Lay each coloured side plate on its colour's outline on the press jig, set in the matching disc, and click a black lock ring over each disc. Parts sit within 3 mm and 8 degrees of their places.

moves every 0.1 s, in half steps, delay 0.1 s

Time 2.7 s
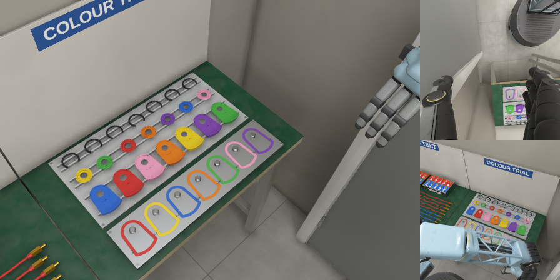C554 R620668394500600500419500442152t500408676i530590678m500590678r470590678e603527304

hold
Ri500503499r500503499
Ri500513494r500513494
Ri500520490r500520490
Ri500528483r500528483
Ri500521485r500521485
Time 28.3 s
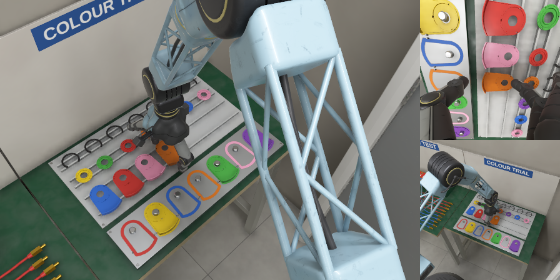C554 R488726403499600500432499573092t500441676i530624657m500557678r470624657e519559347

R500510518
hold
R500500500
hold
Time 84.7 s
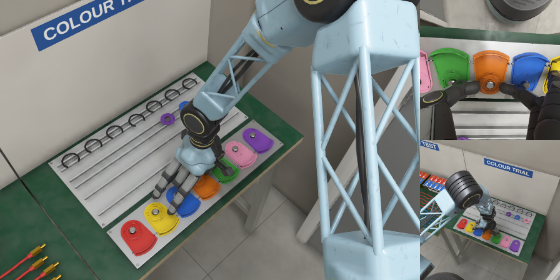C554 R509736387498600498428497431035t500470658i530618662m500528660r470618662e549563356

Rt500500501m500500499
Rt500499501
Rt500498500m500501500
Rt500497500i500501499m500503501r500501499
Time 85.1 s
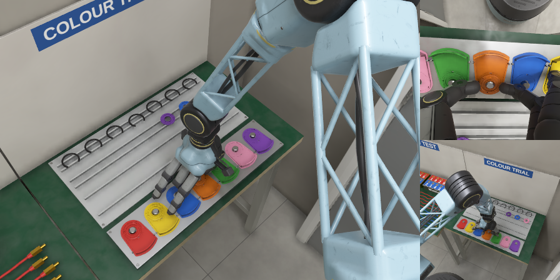C554 R509736387498600498428497431035t500469658i530618662m500528660r470618662e549563356

Rt500496500i500502498m500504501r500502499
Ri500504497m500504500r500504497
hold
hold
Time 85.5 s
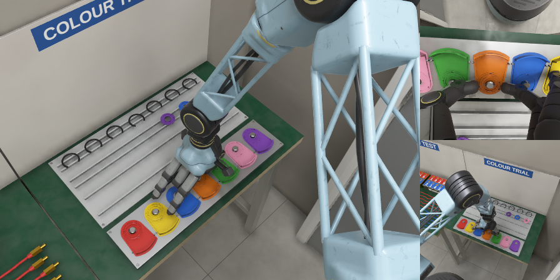C554 R509736387498600498428497431042t500466658i530621660m500531661r470621660e549563356

Rt500499500r500501499
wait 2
R500494500i500501499r500502499
R500486500i500502498
R498476502r500501499
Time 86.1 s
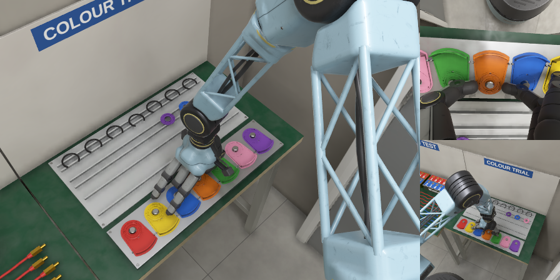C554 R509736387498600498428497431044t500465658i530623659m500533660r470623658e549563356

R495466508
R488466525r500501499
R480478546r500501499
R469492567
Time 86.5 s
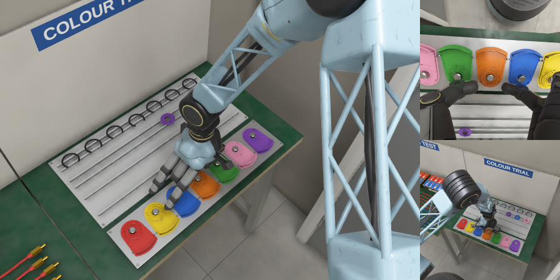C554 R508730389498600498428497431044t500465658i530624657m500533660r470624657e551559354

R462500583
R457502590
R457500592e493554531
R457500592502500498500e489554529
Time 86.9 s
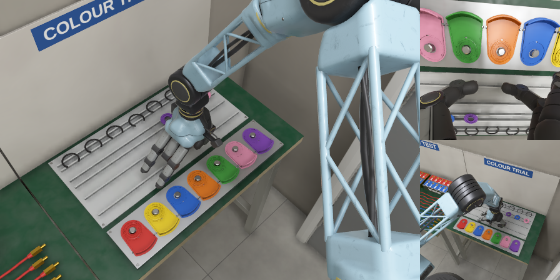C554 R501729405498600498428497431044t500465658i530625657m500533660r470624657e552567359

R457500592e481556528
R455502592e475558528
R457506592
R464514581
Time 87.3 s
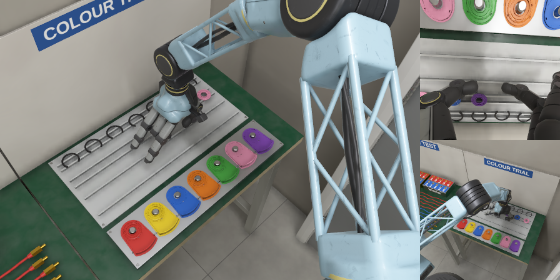C554 R492729424499600498428498431044t500465658i530625657m500533660r470624657e549579365

R470522565
R478524544
R488518523
R495508508
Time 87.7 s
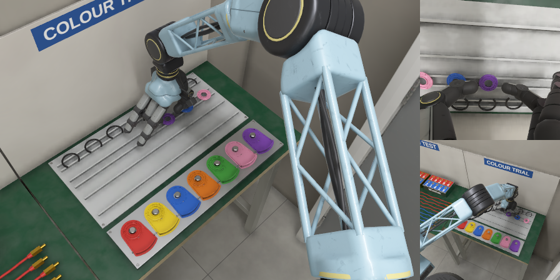C554 R486733438499600498428497431044t500465658i530625657m500533660r470624657e544591369

R500502502
R500500500
hold
hold
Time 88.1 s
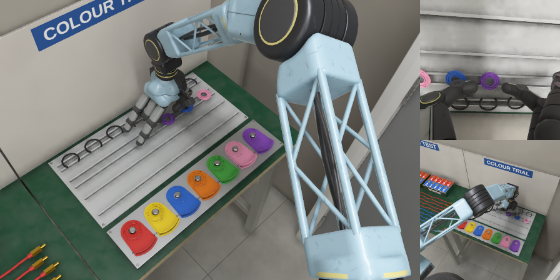C554 R485734439499600498428498431044t500465658i530625657m500533660r470624657e543593370

R500502500
R500508498
R502512498
R502514498t500503500m500498500
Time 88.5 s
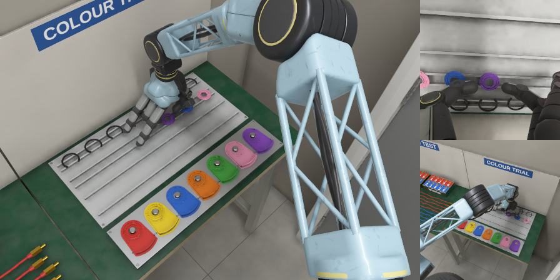C554 R485735438499600498428498431044t500465658i530625657m500533660r470624657e543593370

R500510500t500507500m500495500
R500508500m500495500
Rt500505500m500495500
Rt500503500m500495500
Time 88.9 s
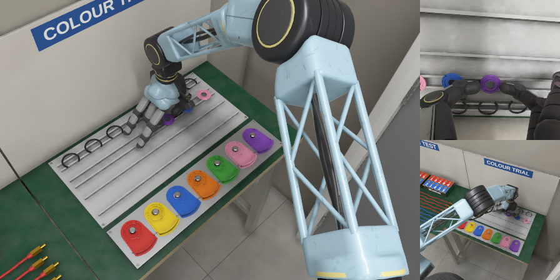C554 R485737438499600498428498431035t500470658i530625657m500529660r470624657e543594370

Rt500499499i500499501m500497499r500499501
Rt500500499i500494505m500495498r500494505
Ri500493506r500493506
R500494500t500502499i500492506r500492506
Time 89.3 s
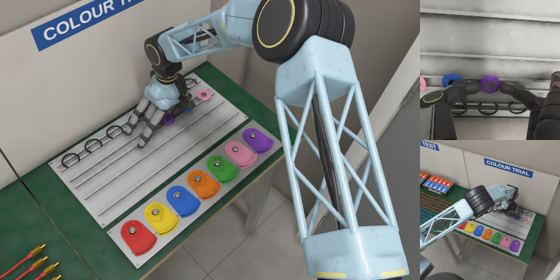C554 R485737438499600499428498431035t500469658i530621660m500528660r470621660e543594370

R500486500i500492506m500497499r500492506
R504472498m500498499
R510460497i500498502r500497502
R529460495i500501500r500501500
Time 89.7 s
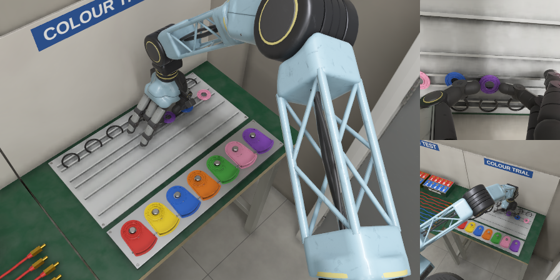C554 R486734438499600499428498431034t500469658i530613666m500527660r470613666e543592370

R555476487i500502498r500502498
R584490484t500501500i500503497r500503498
R604498480i500505496
R613498479r500503498
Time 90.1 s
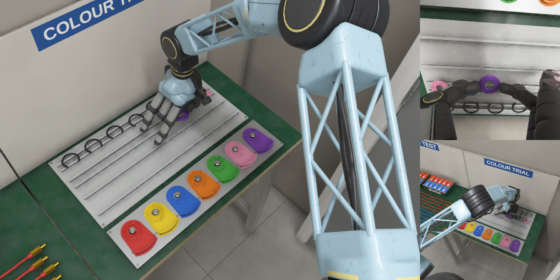C554 R498729436499600499428498431034t500469658i530612667m500527660r470615664e551585368

R615500475m500499500
R615500477
R615500477
R615502477498500502500i500501499r500501499
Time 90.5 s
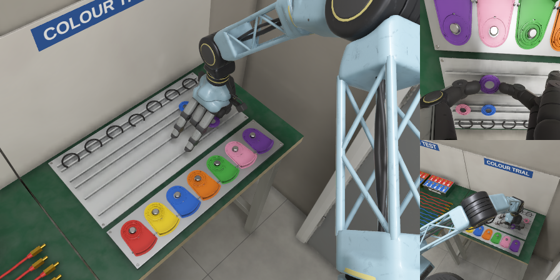C554 R521729431498600499428498431034t500470658i530620661m500527660r470617663e565578365

R613504477m500498499
R602508480e572494483
R582514484e555500487
R555518487e537508495
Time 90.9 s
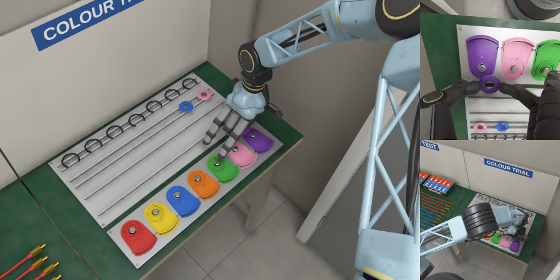C554 R543730427497600498428497431034t500470658i530619662m500527660r470618662e581575361

R531516493
R510508499
R502502500
hold
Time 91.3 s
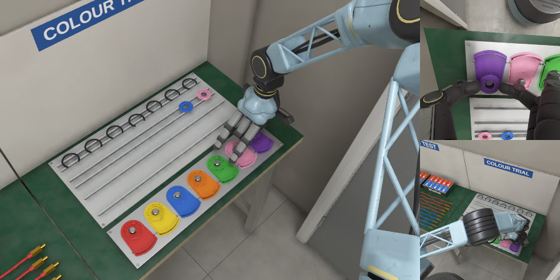C554 R549733425497600498428497431034t500470658i530618663m500527660r470618662e586576360

hold
R500504500
R500508500
R500514500
R500514500
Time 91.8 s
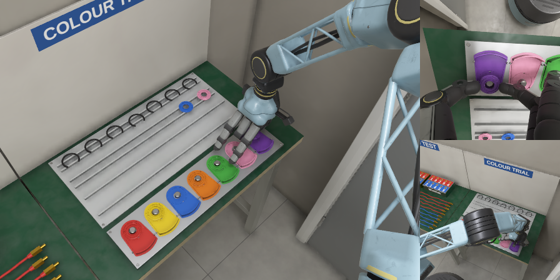C554 R549734425498600498428497431034t500470658i530618663m500527660r470618662e586576360

R500512500
R500508500
hold
hold
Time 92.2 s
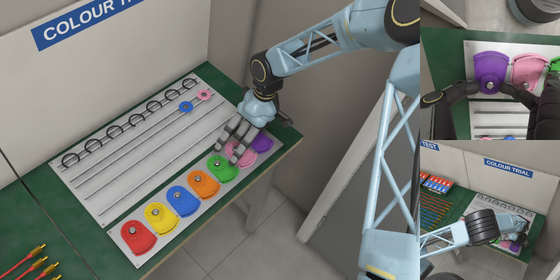C554 R549736425498600498428497431034t500470658i530618663m500527660r470618662e585578361

hold
Ri500502499m500499500
Rt500500499i500501500m500499500
Rt500499500m500501500
hold
Rt500498500i500499501m500502500
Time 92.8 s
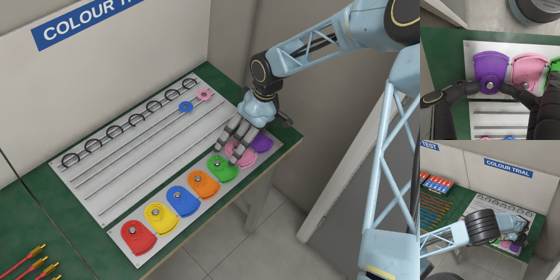C554 R549736425498600498428497431035t500469658i530620662m500527660r470618662e585578361

Rt500496500i500502499m500504500r500502498
Rt500496500i500504497m500505500r500504497
Ri500505496r500505496
Ri500504496r500504497
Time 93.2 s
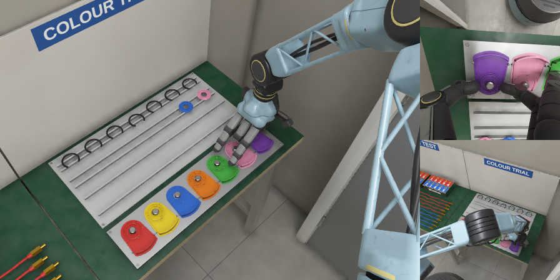C554 R549736425498600498428497431041t500466658i530620661m500531660r470620661e585578361

Ri500503497r500503498
Ri500503497
hold
R500494500
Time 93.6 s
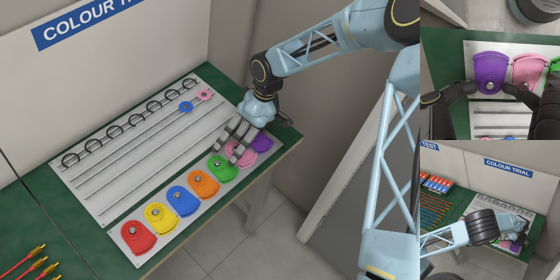C554 R549736425498600498428497431045t500465658i530621660m500533660r470624657e585578361

R500486500i500505496
R496476500r500502498
R492466503i500503498
R477466512
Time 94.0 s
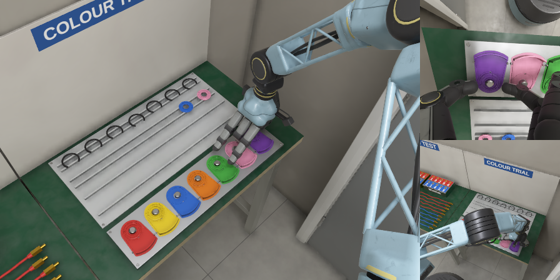C554 R549734425498600498428497431045t500465658i530624657m500533660r470623659e586576360

R456478524
R432494534
R416500542500500498500
R411498546r500503497
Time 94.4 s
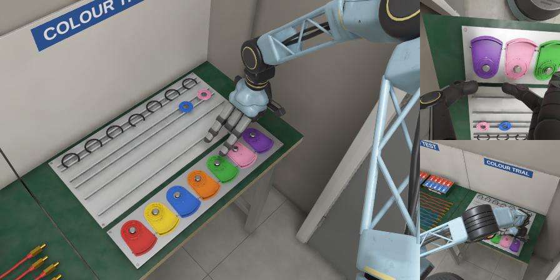C554 R541729430497600498428497431045t500465658i530624658m500533660r470623659e581576361

R407500545
R409500546
R407500545
R407500545
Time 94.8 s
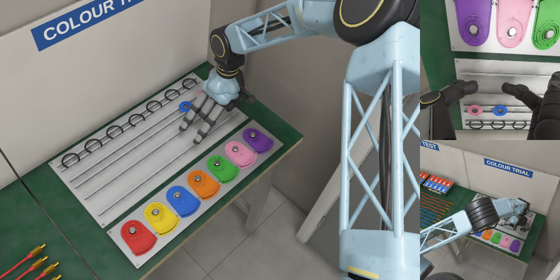C554 R523729439498600498428497431045t500465658i530624658m500533660r470622659e568583366

R409506546502500500500
R420514543
R434522534
R456524522
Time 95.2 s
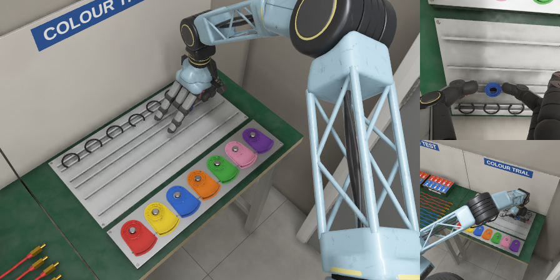C554 R505730448499600498428497431045t500465658i530624658m500533660r470622659e555592370

R477518512
R492510503502500500500
hold
hold
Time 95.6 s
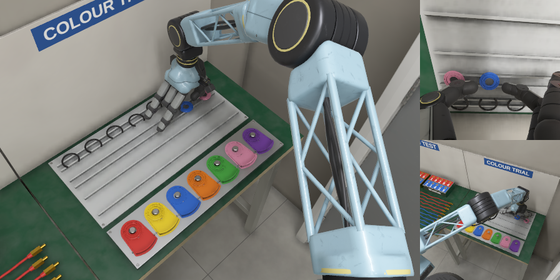C554 R498734451499600498428498431045t500465658i530624658m500533660r470622659e550599372

hold
R502502500
R502506500
R502512500
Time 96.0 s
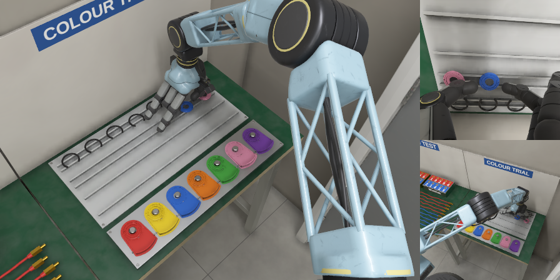C554 R498735451499600499428498431045t500465658i530624658m500533660r470622659e550598372

R500514500t500504500m500498500r500502498
R500512500t500507500m500495500
Rm500495500
R500502500t500505500m500495500
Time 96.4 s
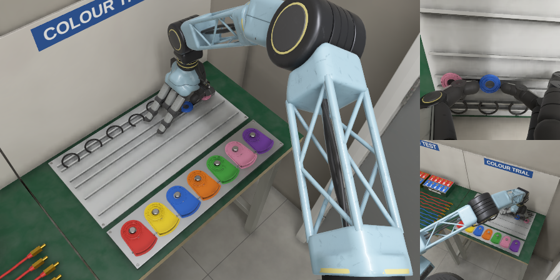C554 R498737451499600499428498431038t500469658i530624658m500530660r470622660e549600373

Rt500499500m500499500
Rt500500499i500499500m500495498r500502498
Ri500496504r500498502
Rt500502499i500494505m500495498r500496503
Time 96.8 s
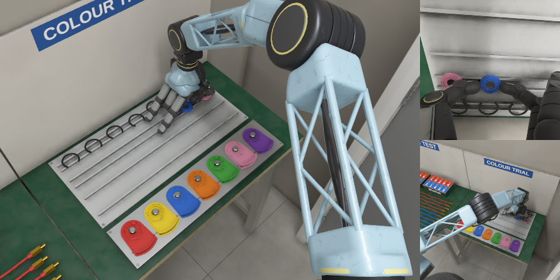C554 R498737451499600499428498431036t500469658i530621660m500529660r470621661e549600373

R500496498i500496503m500497499r500496503
R500486498t500502499
R500472496i500498501m500498499r500497502e513482495
R501458490i500498501
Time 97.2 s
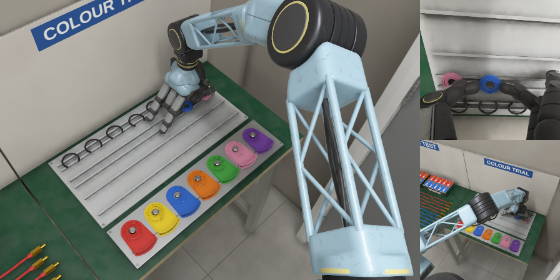C554 R498735451499600499428498431036t500469658i530616664m500528660r470616664e550599372

R499462470
R498474442r500501499
R494492413t500501500i500502499
R496496395r500502498
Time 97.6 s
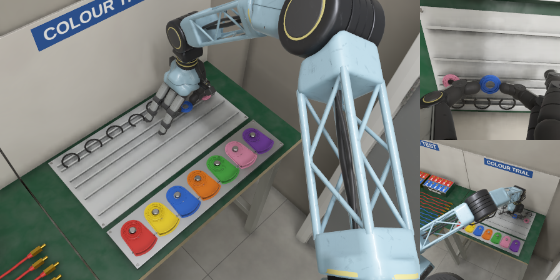C554 R498729443499600499428498431036t500469658i530614665m500529660r470615665e552591370

R495498385i500502498m500498500r500502498
R495498381i500501499r500502498
R495500381r500502499
R495500383
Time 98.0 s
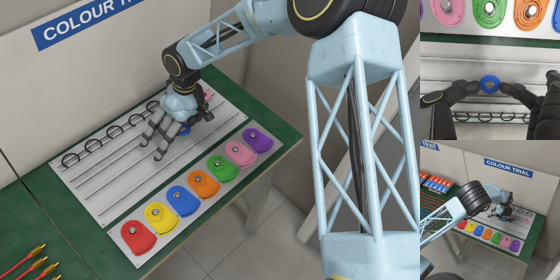C554 R497729420499600500428499431036t500469658i530617663m500528661r470617663e552576364

R495500383i500501499m500499499
R495500383496500502500i500501499
R493500381
R497502383r500501499
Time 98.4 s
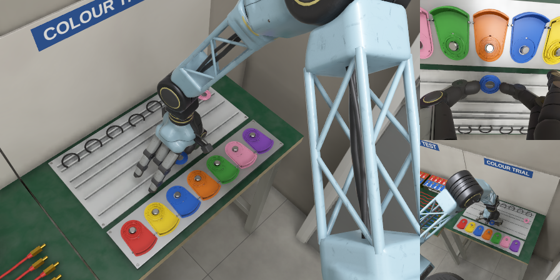C554 R496729396498600499427498431036t500469658i530618662m500529660r470618663e547564357

R496508395
R496516415
R497518443
R499516470
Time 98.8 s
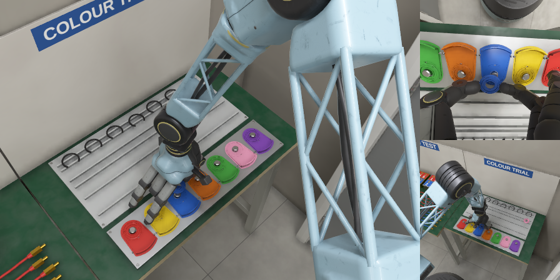C554 R495731377498600498427497431036t500469658i530618662m500529660r470619662e539557351

R499508490
hold
hold
R500500500
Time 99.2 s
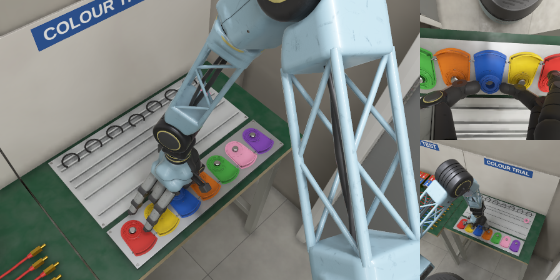C554 R495733374498600498428497431036t500469658i530618662m500529660r470619662e536557350

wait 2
R502504500
R502508502
R502514502
R502516502
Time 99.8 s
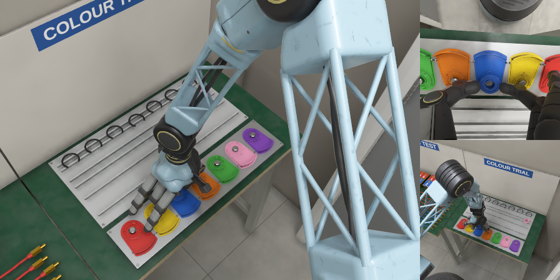C554 R495734374498600498428497431036t500469658i530618662m500529660r470619662e536558351

R500512500
R498506500
hold
R500502500
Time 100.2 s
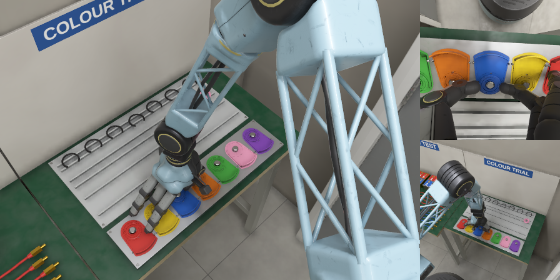C554 R495736375498600498428497431036t500469658i530618662m500529660r470619662e535560352

Rt500501499
hold
hold
Rm500499500
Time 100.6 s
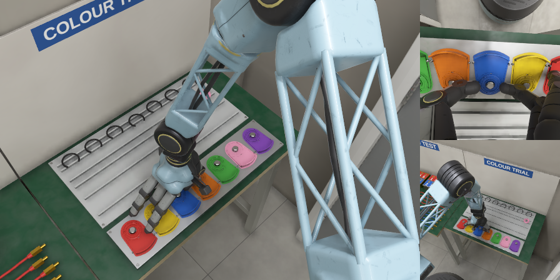C554 R495736375498600498428497431036t500469658i530618662m500529660r470619662e535560352

R500498498t500500501m500499500
Rt500499500m500501500
hold
Rt500497500i500501499m500503500r500501499
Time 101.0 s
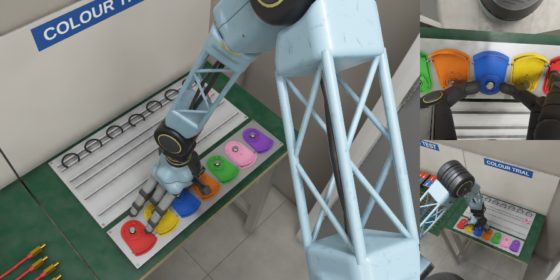C554 R495736374498600498428497431036t500469658i530618662m500529660r470619662e535560352

Rt500496500i500504497m500504500r500503497
Ri500505496r500504496
Ri500505496r500504497
Rr500503498
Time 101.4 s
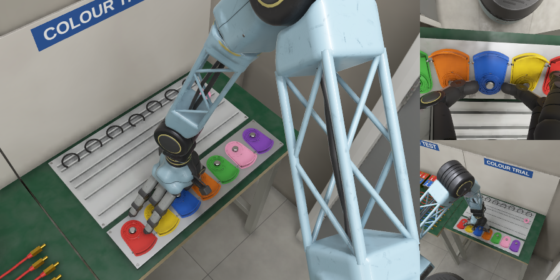C554 R495736374498600498428497431043t500466658i530621660m500532660r470621659e535560352

Rr500502499
R500496500
R500488500
R502476504
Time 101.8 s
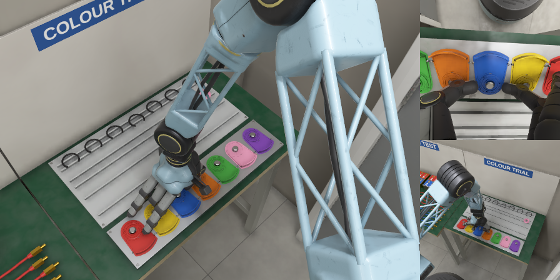C554 R495736374498600498428497431044t500465658i530624657m500533660r470625657e535560352

R501464510
R505466527
R511480551
R515492576
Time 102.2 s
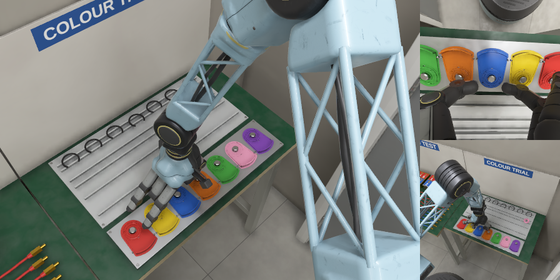C554 R496730377498600498428497431045t500465658i530624657m500533660r470625657e539556350

R517500594
R518500602
R520500606
R520500606
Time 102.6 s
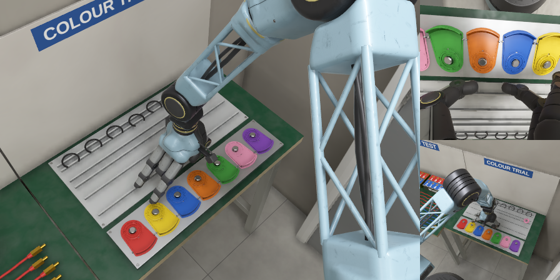C554 R499729394498600497428497431045t500465658i530624657m500533660r470625657e549562356

R520500604502500500500
R518500604
R520500606
R518500606
